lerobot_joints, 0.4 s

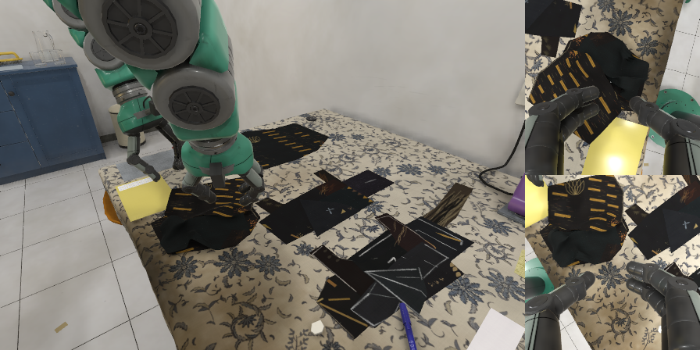R joints 2 9 9 26 15 14 -1, 620 -160 908, 21 40 -89, 93 -37 5, 37, tips 0 -30 145, 12 24 146, -12 24 146. L joints -14 7 12 31 -6 7 28, 550 27 882, 21 -37 -91, -93 -37 -6, 36, tips 0 30 145, 12 -24 146, -12 -24 146. Camera 503 -536 1180, 37 77 -52, 90 -44 -1
{"right_j1.pos": 1.9, "right_j2.pos": 8.7, "right_j3.pos": 8.8, "right_j4.pos": 26.2, "right_j5.pos": 14.9, "right_j6.pos": 13.6, "right_j7.pos": -0.5, "right_grip.pos": 29, "right_thumb_x.pos": 0.0, "right_thumb_y.pos": -29.9, "right_thumb_z.pos": 144.8, "right_index_x.pos": 11.5, "right_index_y.pos": 24.3, "right_index_z.pos": 145.8, "right_middle_x.pos": -11.5, "right_middle_y.pos": 24.3, "right_middle_z.pos": 145.8, "left_j1.pos": -14.4, "left_j2.pos": 6.7, "left_j3.pos": 12.4, "left_j4.pos": 30.6, "left_j5.pos": -5.5, "left_j6.pos": 7.3, "left_j7.pos": 28.3, "left_grip.pos": 29, "left_thumb_x.pos": 0.0, "left_thumb_y.pos": 29.6, "left_thumb_z.pos": 145.0, "left_index_x.pos": 11.5, "left_index_y.pos": -23.9, "left_index_z.pos": 145.8, "left_middle_x.pos": -11.5, "left_middle_y.pos": -23.9, "left_middle_z.pos": 145.8}

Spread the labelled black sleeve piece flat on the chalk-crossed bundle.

{"right_j1.pos": -3.4, "right_j2.pos": 10.5, "right_j3.pos": 6.6, "right_j4.pos": 26.0, "right_j5.pos": 17.4, "right_j6.pos": 11.5, "right_j7.pos": 2.8, "right_grip.pos": 33, "right_thumb_x.pos": 0.0, "right_thumb_y.pos": -29.9, "right_thumb_z.pos": 145.8, "right_index_x.pos": 11.5, "right_index_y.pos": 29.3, "right_index_z.pos": 146.8, "right_middle_x.pos": -11.5, "right_middle_y.pos": 29.3, "right_middle_z.pos": 146.8, "left_j1.pos": -21.9, "left_j2.pos": 8.1, "left_j3.pos": 11.6, "left_j4.pos": 30.4, "left_j5.pos": -5.7, "left_j6.pos": 6.6, "left_j7.pos": 26.8, "left_grip.pos": 33, "left_thumb_x.pos": 0.0, "left_thumb_y.pos": 30.6, "left_thumb_z.pos": 146.0, "left_index_x.pos": 11.5, "left_index_y.pos": -28.9, "left_index_z.pos": 146.8, "left_middle_x.pos": -11.5, "left_middle_y.pos": -28.9, "left_middle_z.pos": 146.8}
